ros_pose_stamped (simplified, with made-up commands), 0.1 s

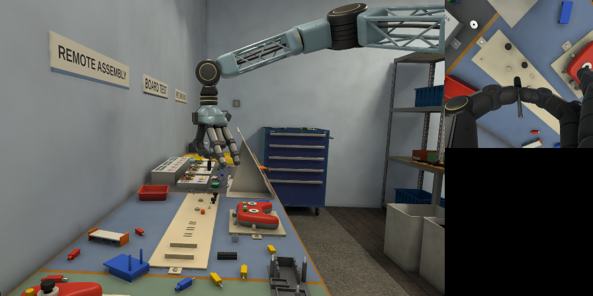R 564 -596 958, -3 4 -100, -45 89 5, 0, tips 0 -13 157, 30 98 175, 0 9 159, -30 102 174. Camera 775 347 1103, -26 -96 -11, -97 26 3
pose: {position: {x: 0.5638, y: -0.5963, z: 0.9578}, orientation: {x: 0.233, y: -0.972, z: -0.022, w: 0.010}}
gripper: {position: 0.0000}
thumb: {thumb_x: 0.0000, thumb_y: -0.0127, thumb_z: 0.1567}
index: {index_x: 0.0303, index_y: 0.0982, index_z: 0.1753}
middle: {middle_x: 0.0000, middle_y: 0.0091, middle_z: 0.1591}
ring: {ring_x: -0.0303, ring_y: 0.1017, ring_z: 0.1742}

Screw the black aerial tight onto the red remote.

pose: {position: {x: 0.5532, y: -0.5439, z: 0.9446}, orientation: {x: 0.370, y: -0.929, z: -0.025, w: 0.012}}
thumb: {thumb_x: 0.0000, thumb_y: 0.0015, thumb_z: 0.1472}
index: {index_x: 0.0303, index_y: 0.0981, index_z: 0.1754}
middle: {middle_x: 0.0000, middle_y: -0.0158, middle_z: 0.1419}
ring: {ring_x: -0.0303, ring_y: 0.1084, ring_z: 0.1690}
